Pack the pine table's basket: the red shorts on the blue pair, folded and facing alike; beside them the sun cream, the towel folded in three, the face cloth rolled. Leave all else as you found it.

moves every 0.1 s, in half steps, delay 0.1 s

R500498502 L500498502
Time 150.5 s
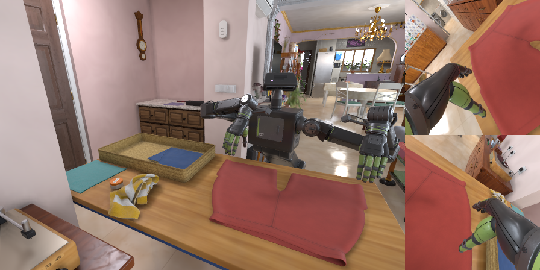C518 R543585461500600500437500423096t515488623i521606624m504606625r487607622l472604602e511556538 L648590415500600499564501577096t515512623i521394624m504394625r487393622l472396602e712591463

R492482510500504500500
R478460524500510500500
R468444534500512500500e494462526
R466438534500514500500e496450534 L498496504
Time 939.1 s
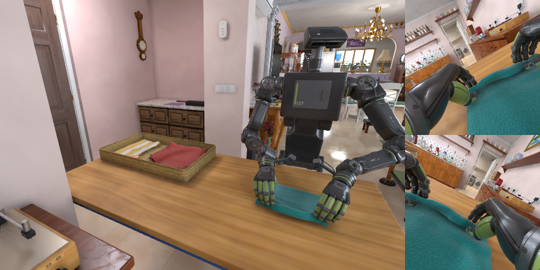C518 R566618409499584446456451425014t515533624i521563625m504562625r488557622l473559609e573595530 L598617390450583476551550570014t516469624i521439625m504440625r488444622l473442609e707579442

Lt499499500i500501500r500501500
R500498502502500500500
R502496506504500498500 L502498506504500498500
R506496510504500498500 L504498510508500494500t500499500m500501500
R508496512504500498500 L506496512510500492500
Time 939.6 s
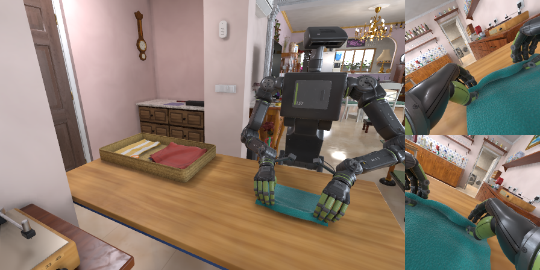C518 R566618410500585448456453424014t515533624i521563625m504562625r488557622l473559609e572595530 L599617391451584478551548571013t515468624i521439625m504441625r488445622l473443609e707579441

R506496512506500496500 L506496512508500494500r500501500l500501500
R504496508 L504498508506500496500
L502498504502500498500
hold
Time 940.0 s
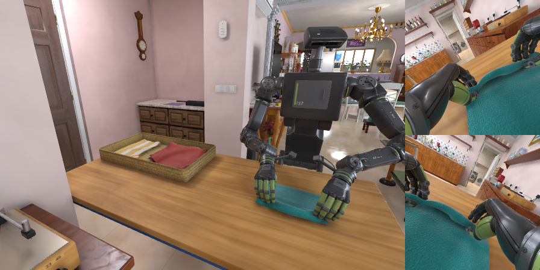C518 R567617411501587450455456422014t515533624i521563625m504562625r488557622l473559609e571595531 L600617393455587482553542574012t515467624i521440625m504441625r488445622l473444609e708576439

hold
R502496504504500498500 L502496506506500496500t500501500
R504494506510500494500t500499500i500501500m500501500r500502500l499503500 L504496508510500492500t500502500i500499500m500498500r499497500l499497500
R504494508514500492500t500495500i500503500m500504500r500507500l499507500 L504494508512500492500t500504500i500496500m500494500r500492500l500492500
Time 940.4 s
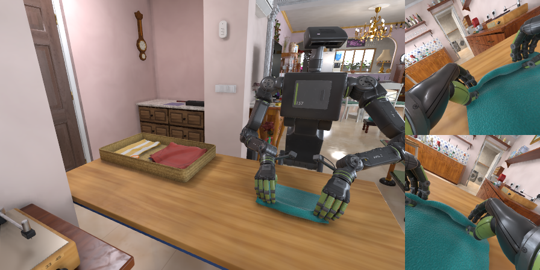C518 R567617412502588452454458421014t515533624i521563625m504562625r488557622l473559609e571595531 L600617393457589484554539575012t515468624i521440625m504441625r488446622l473444609e708575438

R504496510514498492500t500494500i500504500m500505500r500508500l501507500 L504494508512500492500t500506500i500494500m500492500r500490499l501491500
R504492510514498492500t500494500r500508500l500508500e478486486 L506494510514500490500i500494500l500490500e496470476
R506492510516500490500e480484482 L506492510516500488500r500493500l500493500
R506494510518500490500 L506492510516500488500
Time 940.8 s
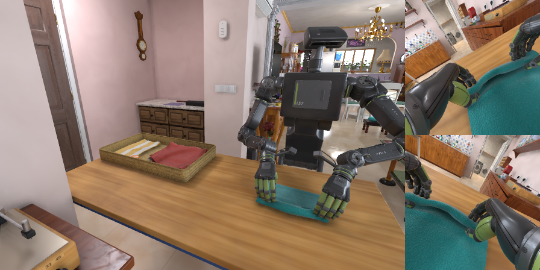C518 R568617414508592462453470417025t515527624i521567625m504567625r488566622l473568609e567592528 L601616395463593493556528578024t515473624i521433625m504434625r488436621l473433609e708570434

R506494510518500490500 L506492510514502490500
R504494508516500492500 L504494510512502490500
R504494508512500494500 L504494508512500492500
R504494508510500494500 L502494508510500494500
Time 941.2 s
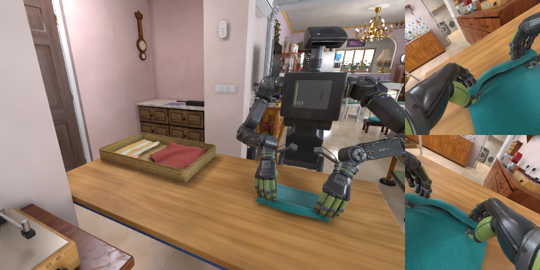C518 R570616416515595474451484414026t515526624i521567625m504567625r488568622l472570609e565590525 L603615397471596503558515580026t515474624i521432625m504433625r488432622l473430609e706564430

R504494508510500494500 L504496508508500494500
L502496506506500496500
hold
hold
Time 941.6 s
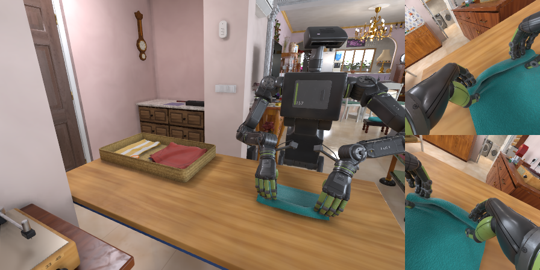C518 R571616417518596479450490414026t515526624i521567625m504567625r488568622l472570609e564589523 L603615398474596508559509581026t515474624i521432625m504433625r488432622l473430609e706562429

L500488500
L500476498
L500470498
L498474500498500500500
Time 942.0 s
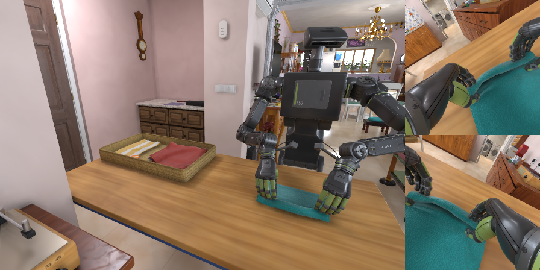C518 R571616417518596479451490414026t515526624i521567625m504567625r488568622l472570609e564589523 L603612398474596509559509581026t515474624i521432625m504433625r488432622l473430609e706561429

L496482506492506504500
L496490510486512506500
L496492512484516508500
L496492510482516510500
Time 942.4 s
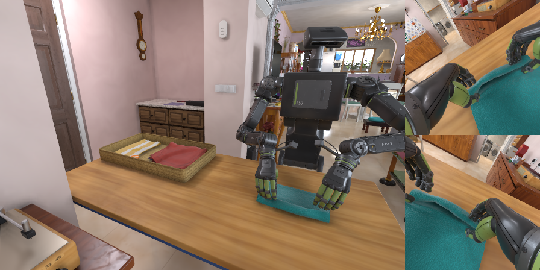C518 R571616417518596479451490414026t515526624i521567625m504567625r488568622l472570609e564589523 L602609399471596503563516576026t515474624i521432625m504433625r488432622l473430609e707561428

L494494510482516510500
L494494512482516508500
L494494512482514508500
L494494512482514510500
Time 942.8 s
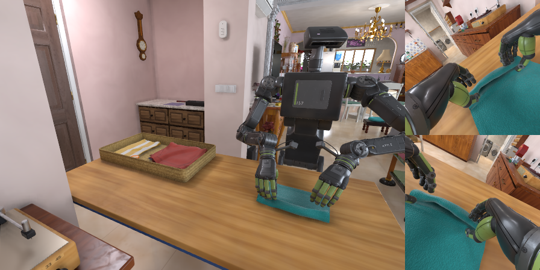C518 R571616417518596479451490414026t515526624i521567625m504567625r488568622l472570609e564589523 L601608400465593494570530565026t515474624i521432625m504433625r488432622l473430609e710563430

L496494512484516510500
L496492510484516510500
L494494510482516510500
L494494510484514508500
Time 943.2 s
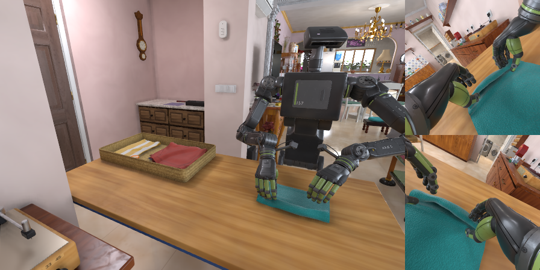C518 R571616417518596479451490414026t515526624i521567625m504567625r488568622l472570609e564589523 L599607402457589487574543552026t515474624i521432625m504433625r488432622l473430609e713565432

L498496508490508504500
hold
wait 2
Lt504498501i500496501m500499501
Lt528485497i502476501m500486504r500495501l500499500
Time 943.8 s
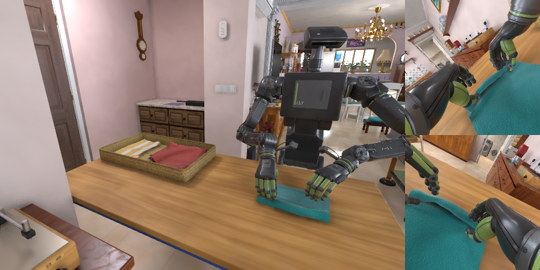C518 R571616417518596479451490414026t515526624i521567625m504567625r488568622l472570609e564589523 L598606403454587484575548545026t515474624i521432625m504433625r488432622l473430609e714566433

Lt547466485i503452492m500465504r499480503l497490500
Lt546449469i505442480m500435491r497453497l492474495
Lt521442457i504449473m500434478r496440484l489458485
Lt497452462i503471480r496447475l492462481
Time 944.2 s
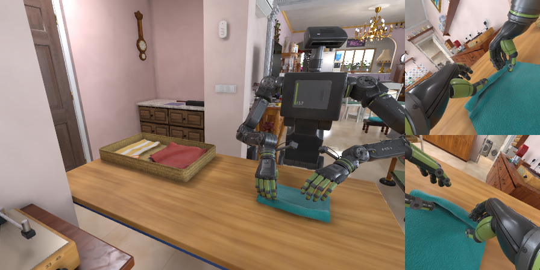C518 R571616417518596479451490414026t515526624i521567625m504567625r488568622l472570609e564589523 L599606403454587484575548545038t561444612i524387619m504397629r486410625l469419609e714566433

Lt491473477
Li500497496m500491491r499488489l499490491
Lt493496499i500498497m500494494r500495495l499494493
Li500500499m501498498r500499499l499499499
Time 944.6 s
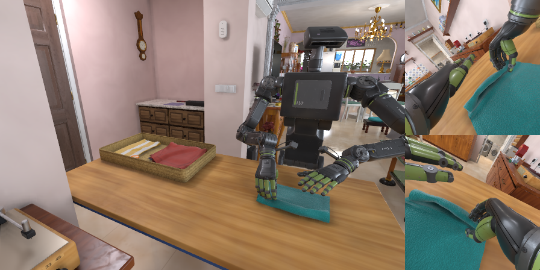C518 R571616417518596479451490414026t515526624i521567625m504567625r488568622l472570609e564589523 L598606403454587484575548545029t562398574i527358599m504352607r482358600l461381590e714566433

Li500499499m501500500r500500499l499499499
Lr500499499l500499499
Li500500501r500499499l500499499
Li500500499r500499499
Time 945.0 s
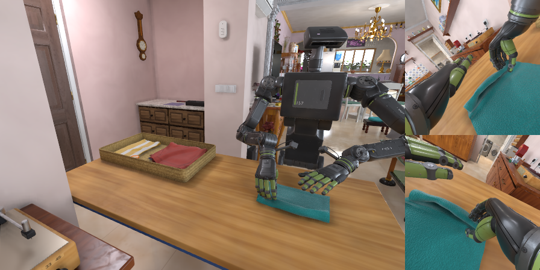C518 R571616417518596479451490414026t515526624i521567625m504567625r488568622l472570609e564589523 L598606403454587484575548545028t556396574i527357597m505349604r482356598l460379587e714566433

Lr500500499l500499499
Li500500499r500500499
Li500500501
Li500500501r500500501
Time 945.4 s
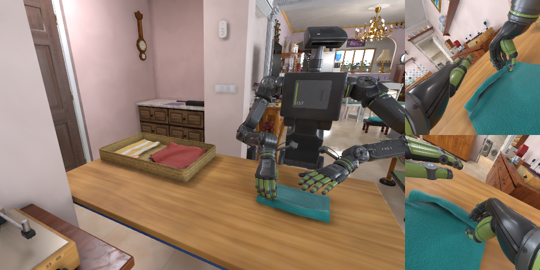C518 R571616417518596479451490414026t515526624i521567625m504567625r488568622l472570609e564589523 L599606403454587484575548545028t556396574i527357597m505349604r482355597l460377586e714566433

hold
Li500500499r500500501
Lr500499499
Li500499499r500499499
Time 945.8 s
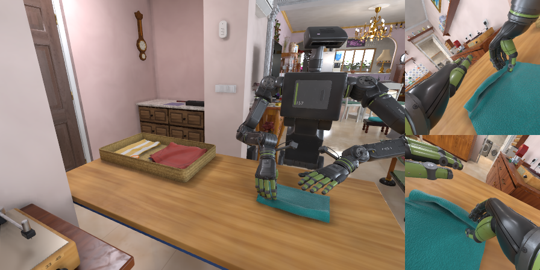C518 R571616417518596479451490414026t515526624i521567625m504567625r488568622l472570609e564589523 L599606403454587484575548545028t556396574i527357598m505349604r482355598l460377585e714566433

L500514500i500500501
L498540500i500500501
L496560502500500502500i501500500
L496564502i500500499
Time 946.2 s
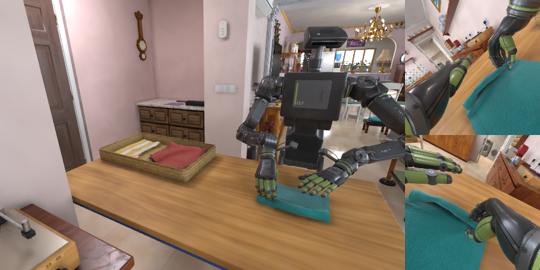C518 R571616417518596479451490414026t515526624i521567625m504567625r488568622l472570609e564589523 L598610403454587484575548545028t556396574i527357597m505349604r482354597l460377585e713568434

L498564500
L496564502
L498554502i500500501
L500536502
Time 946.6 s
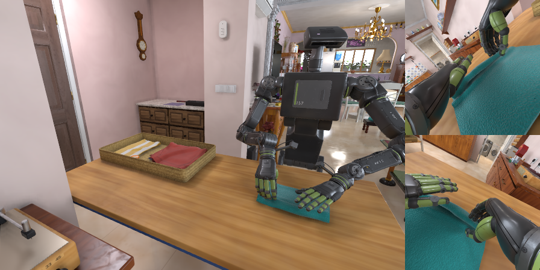C518 R571616417518596479451490414026t515526624i521567625m504567625r488568622l472570609e564589523 L597625403453587484575549545028t556396574i527357597m505349604r482354597l460377585e709577440

L500522502i500500501
L500518502i500500499
L502518502500502500500
L502518502i500499499
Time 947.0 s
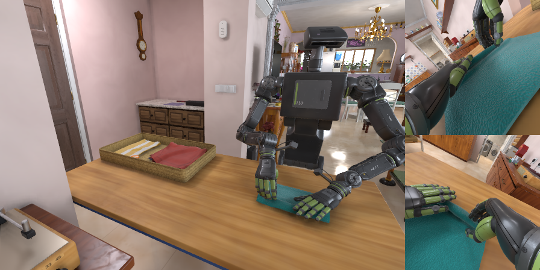C518 R571616417518596479451490414026t515526624i521567625m504567625r488568622l472570609e564589523 L597632403453587484575549545028t556396574i527357597m505349604r482354597l460377585e707580443

L502514504i500499499
L504504508i500499499
L506498510i500499499
L508496510
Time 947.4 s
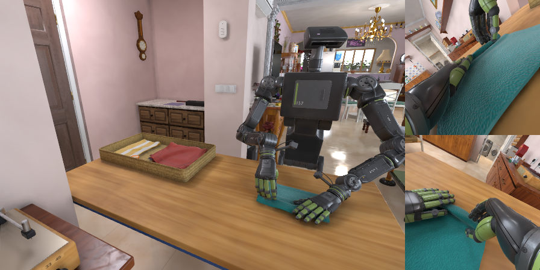C518 R571616417518596479451490414026t515526624i521567625m504567625r488568622l472570609e564589523 L597635403453587485575549545028t556396574i527357598m505349604r482354597l460377585e707581444

L506496508
hold
L500498502
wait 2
R502498504502500500500 L504498508
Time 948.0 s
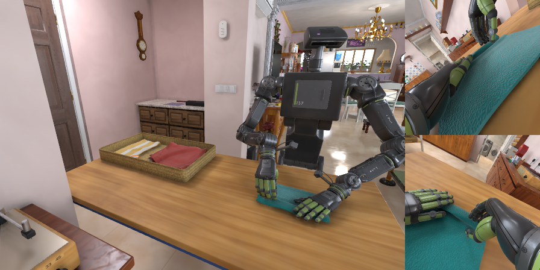C518 R571616417518596479451490414026t515526624i521567625m504567625r488568622l472570609e564589523 L598634405453587485575549545029t556396574i527356597m505349604r482354597l460377585e708582445

R504498508506500498500 L506496512
R506496510506500496500 L508496512500498500500
R506496508506502498500 L508496512
R506498510506502498500 L508498514
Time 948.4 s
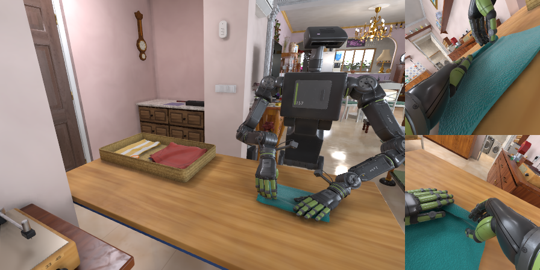C518 R571616418519596482450494413026t515526624i521567625m504567625r488568622l472570609e564588523 L599634406453587485575549545029t556396574i527356597m505349604r482354597l460377585e710583446

R506496510504500498500 L506496514
R504496510504500498500 L508496514
R504498508504500496500 L508496512
R504498506 Le504494494
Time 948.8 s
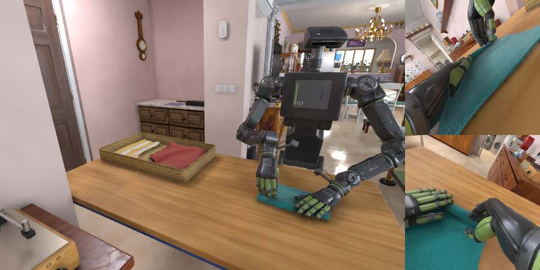C518 R572615420521597485450497414026t515526624i521567625m504567625r488568622l472570609e564588522 L601634409453587485575549545029t556396574i527356597m505349604r482354597l460377585e712584448

L502498504
L500496502
hold
hold
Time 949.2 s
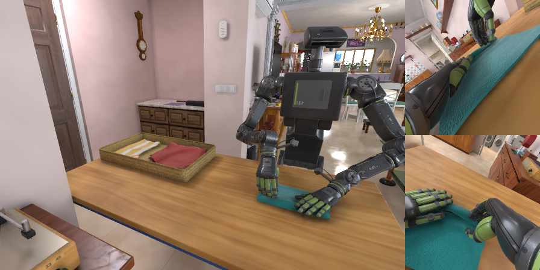C518 R573615420522597486450499414026t515526624i521567625m504567625r488568622l472570609e564588523 L602634409453587484575549545029t556396574i527356597m505349604r482354597l460377585e713583448

hold
R500488500
R500476500
R500472500
R500474500500498502500
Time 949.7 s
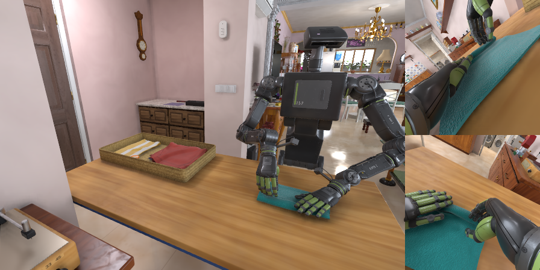C518 R573613420522597486450499414026t515526624i521567625m504567625r488568622l472570609e564588522 L602634410453587485575549545029t556396574i527356597m505349604r482354597l460377585e713583447

R500480502492492506500
R500488506486488510500
R500494508482486512500
R500494506480484514500
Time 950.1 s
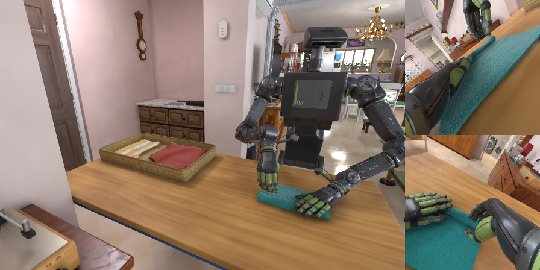C518 R572609420519597482454492411026t515526624i521567625m504567625r488568622l472570609e562588523 L602634409453587485575549545029t556396574i527356597m505349604r482354597l460377585e713583447

R500494506480484514500
R500494506482484512500
R502494506482484512500
R500494506480484512500
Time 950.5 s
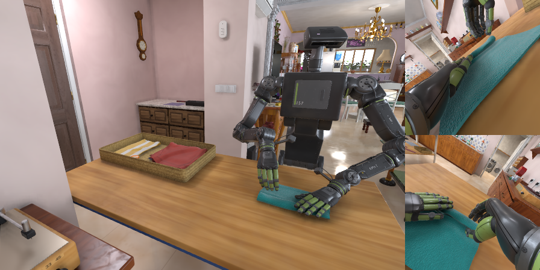C518 R572608421511595470467475409026t515526624i521567625m504567625r488568622l472570609e560588530 L602634410453587485575549545029t556396574i527356597m505349604r482354597l460377585e713583447

R500494506480484512500
R500494508482484512500
R500494506482484512500
R500494506482486512500
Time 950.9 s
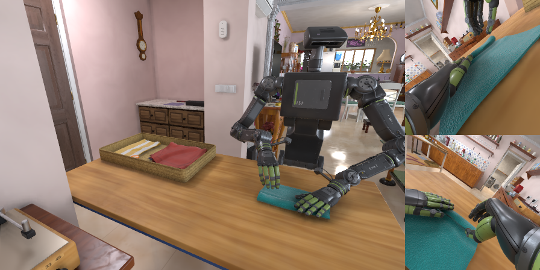C518 R572607421507591458481460410026t515526624i521567625m504567625r488568622l472570609e557588537 L602634410453587485575549545029t556396574i527356597m505349604r482354597l460377585e713583447

R500496504488492508500
hold
R500498502
hold
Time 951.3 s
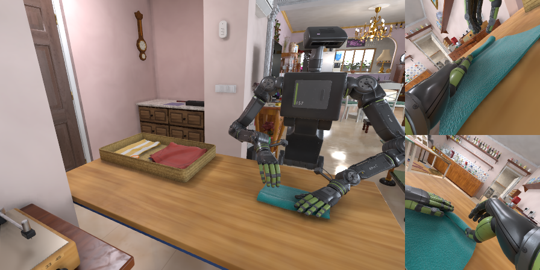C518 R572607422504587451489452413026t515526624i521567625m504567625r488568622l472570609e556588540 L602634410453587485575549545029t556396574i527356597m505349604r482354597l460377585e713583447

Ri500501500
Rt515504501i500511501m499506502r500501500
Rt539524492i502536498m499521505r499512502l499504500
Rt550544477i504559485m499551500r497542499l495516499
Rt536558461i505558475m501574479r496557490l490538488
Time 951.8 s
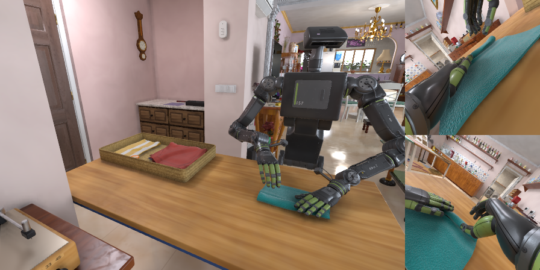C518 R572607422505587451489452413033t542538622i522591626m503581629r487575623l471572610e556588540 L601634410453587485575549545029t556396574i527356597m505349604r482354597l460377585e713583447

Rt503559455i503538477m501562473r496561474l490544479
Rt491538469i502518485l493533480
Rt491516486i501508492m500511489l498516487
Rt492504499m500503496r500505494l499507493
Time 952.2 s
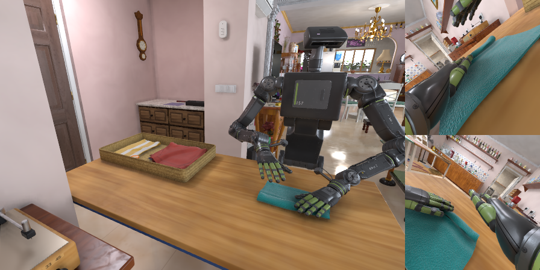C518 R572607422505587451489452413030t561601575i526640600m504651605r482642601l461619590e556588540 L602634410453587485575549545029t556396574i527356597m505349604r482354597l460377585e713583447

Rt495502501i500501499m500500499r500501499l500501499
Ri500501499r500501499l500501499
hold
Rm500500501
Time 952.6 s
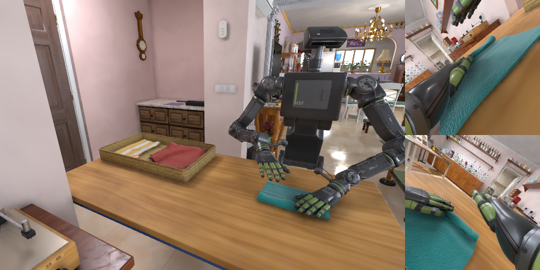C518 R572607422505587451489452413029t556604575i527643597m504652603r482645598l461622587e556588540 L602634410453587485575549545029t556396574i527356597m505349604r482354597l460377585e713583447

Rm500500501
hold
Rm500501499
Rm500500499
hold
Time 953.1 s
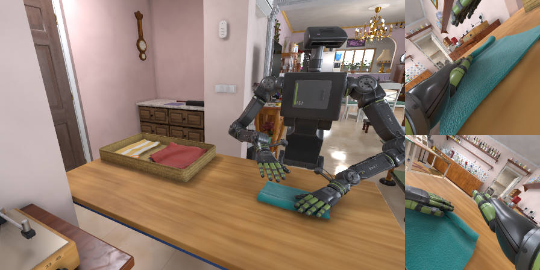C518 R572607422505587451489452413029t556604575i527643597m504652604r482645598l461622586e556588540 L602634410453587485575549545029t556396574i527356597m505349604r482354597l460377585e713583447

Rm500501499
Rm500500501
Rm500500501
Rm500500499
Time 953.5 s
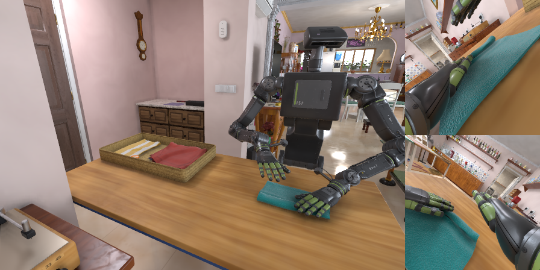C518 R572607422505587451489452413030t555604575i527643597m504653602r482645598l461622586e556588540 L602634410453587485575549545029t556396574i527356597m505349604r482354597l460377585e713583447

R502502502m500500499
R502526500
R500552500500498500500m500500501
R500564502
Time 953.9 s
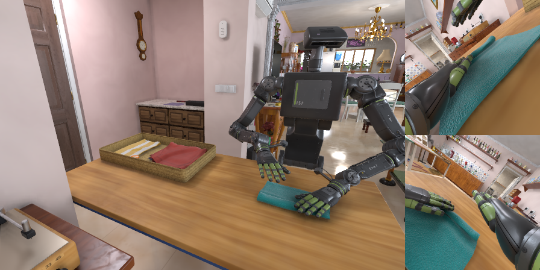C518 R572609421504587451489452413029t555604575i527643597m504653602r482645598l461622586e557588541 L602634410453587485575549545029t556396574i527356597m505349604r482354597l460377585e713583447

R502564504m501500500
R504566504m500500499 L502500500
R502562502m500500499 L502500500500502498500
R500544502m500501499
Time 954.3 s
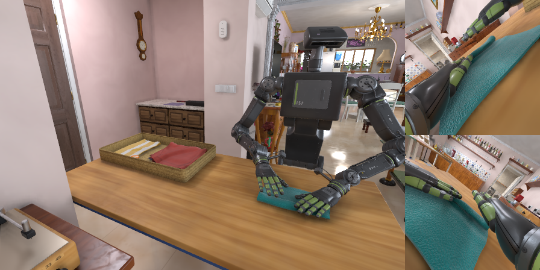C518 R572624422505587451490452413029t555604575i527643597m505653603r482645598l461622586e560591542 L602634409453587485575549545029t556396574i527356597m505349604r482354597l460377585e713583447

R500528502m500500501
R502518502
R502516502m500500499
R500516502m500500499
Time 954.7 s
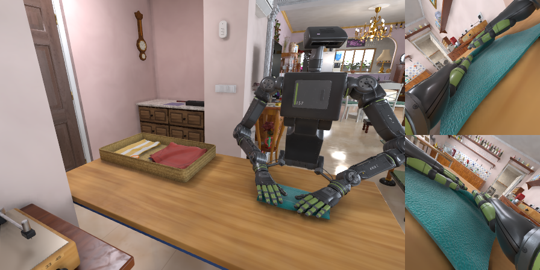C518 R572632422505587451490452413030t555604575i527643597m504653603r482645598l461622586e563593541 L602634409454587485575548545029t556396574i527356597m505349604r482354597l460377585e713582446

R500516502m500500499
R504508506m500500501 L502496506
R508500512 L506496510
R510494516m499500500 L508496512
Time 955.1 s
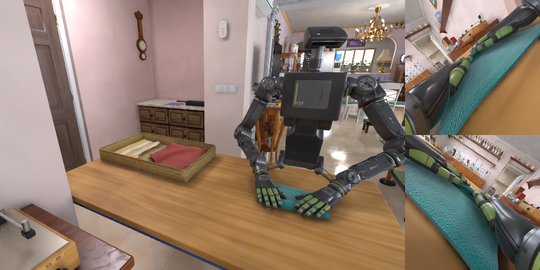C518 R572635422505587451490452413030t555604575i527643597m504653602r482645598l461622586e564593542 L602634410454587485575548545029t556396574i527356597m505349604r482354597l460377585e713582447

R510496518m500501499 L508496512
R508496516m500501499 L508496512
R508496514 L508496512i500499499
R510496514m500501499 L508498512
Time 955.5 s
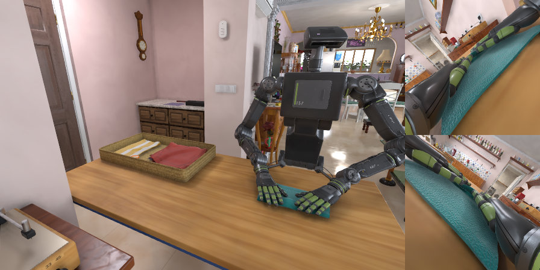C518 R574634425505587451490452413030t555604575i527643597m504654601r482645598l461622586e566594545 L603633412453587485575548545029t556396574i527356597m505349604r482354597l460377585e715583448

R510494516m500501499 L506496512
R510494516500500498500 L506496512
R510496516 L506496512
R510496516 L506496512
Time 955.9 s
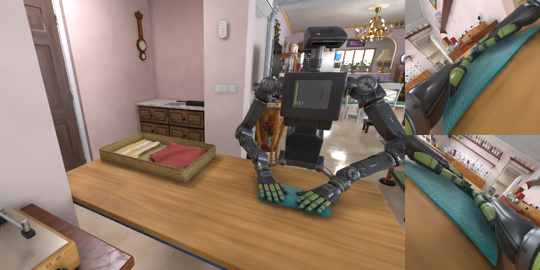C518 R576634428505587451490452413031t555604575i527643597m504655601r482645598l461622586e567595548 L605633414454587485575548545029t556396574i527355596m505349604r482354597l460377585e717583449

R510496514 L508496510
R506496508 L506498506
R502498504
L500498502
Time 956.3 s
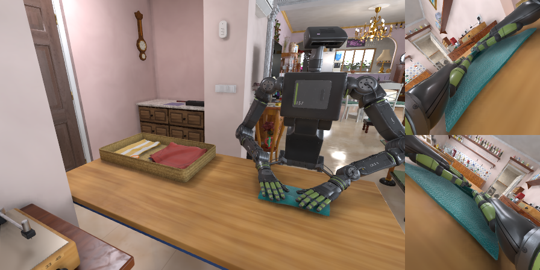C518 R578633431506587451490452413031t555604575i527643597m504655601r482645598l461622586e568595551 L606633416454587485575548545029t556396574i527355596m505349604r482354597l460377585e719583450

hold
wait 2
R504496506 L502496504
R506494510 L504494508498498502500
R506492512 L506494508
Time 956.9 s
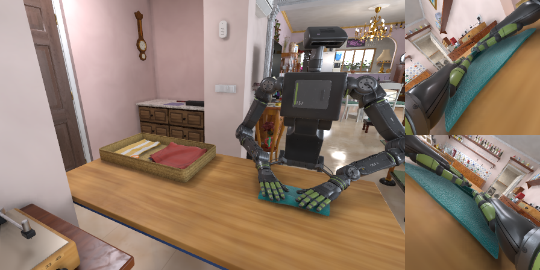C518 R578633431506587451490452413031t555604575i527643597m504655601r482645598l461622586e568595551 L606633416453587485575548545029t556396574i527355596m505349604r482354597l460377585e719583450

R506492512498500502500 L506496510
R508496512 L506494510
R510496512500500500500 L508496512
R508496512 L508496512
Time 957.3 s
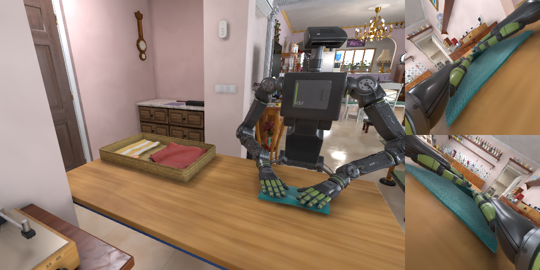C518 R579632434505587451490451413031t555604575i527643597m504655601r482645598l461622586e570596554 L607632418453587484575549545029t556396574i527355596m505349604r482354597l460377585e720585453

R508496514 L506496512
R508496514 L506496512
R508496514 L508498512
R508496514 L508498512
